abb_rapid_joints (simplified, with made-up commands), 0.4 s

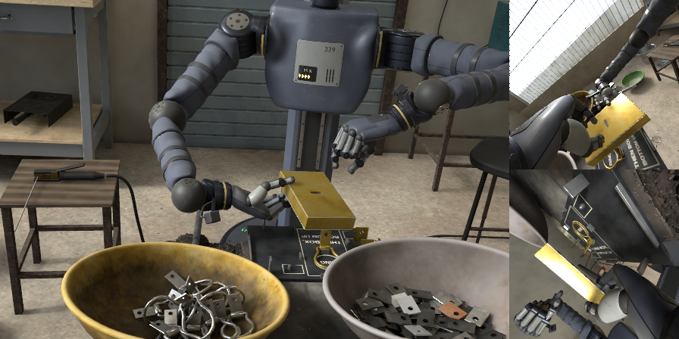R joints 53 26 -62 59 143 -84 80, 529 -20 748, -33 78 54, -18 51 -84, 3, tips 16 33 124, 21 52 125, 5 52 123, -9 44 116, -28 88 110. L joints 94 51 -95 103 120 -38 -35, 533 84 812, 9 -28 -95, -29 91 -30, 11, tips 15 -28 124, 15 -66 125, 6 -43 74, -10 -41 66, -21 -39 60. Torso joints 465. Base. Camera 1660 26 1296, -90 -10 -42, -14 99 6
T_ROB_R: MoveAbsJ [53.1,26.0,-61.6,58.9,143.3,-84.1,79.9], v10, fine, tool0;
T_ROB_R: g_MoveTo 3.3;
T_ROB_R: Set_thumb [16.3,33.5,123.9];
T_ROB_R: Set_index [21.2,52.0,125.1];
T_ROB_R: Set_middle [5.2,51.5,123.4];
T_ROB_R: Set_ring [-9.1,43.7,115.6];
T_ROB_R: Set_little [-27.8,88.1,109.6];
T_ROB_L: MoveAbsJ [94.4,51.2,-95.3,103.1,119.8,-38.3,-34.9], v10, fine, tool0;
T_ROB_L: g_MoveTo 10.9;
T_ROB_L: Set_thumb [15.5,-28.5,124.1];
T_ROB_L: Set_index [15.1,-65.6,125.1];
T_ROB_L: Set_middle [6.4,-43.1,73.9];
T_ROB_L: Set_ring [-9.9,-40.7,65.6];
T_ROB_L: Set_little [-21.2,-38.8,59.5];
Set_torso [464.6];
Set_base [0.0,0.0,0.0];

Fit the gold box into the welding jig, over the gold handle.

T_ROB_R: MoveAbsJ [51.6,24.8,-59.7,58.3,142.9,-84.2,80.8], v20, fine, tool0;
T_ROB_R: g_MoveTo 0.0;
T_ROB_R: Set_thumb [16.3,66.4,108.0];
T_ROB_R: Set_index [19.6,38.7,120.0];
T_ROB_R: Set_middle [4.2,45.9,121.5];
T_ROB_R: Set_ring [-10.9,41.9,113.5];
T_ROB_R: Set_little [-27.5,88.4,109.7];
T_ROB_L: MoveAbsJ [94.4,51.2,-95.3,103.2,119.7,-38.3,-34.7], v10, fine, tool0;
T_ROB_L: g_MoveTo 10.8;
T_ROB_L: Set_thumb [15.4,-28.6,124.1];
T_ROB_L: Set_index [15.7,-65.6,124.9];
T_ROB_L: Set_middle [6.3,-43.0,73.7];
T_ROB_L: Set_ring [-9.9,-40.7,65.7];
T_ROB_L: Set_little [-21.0,-38.8,59.5];
Set_base [-0.1,0.0,0.0];
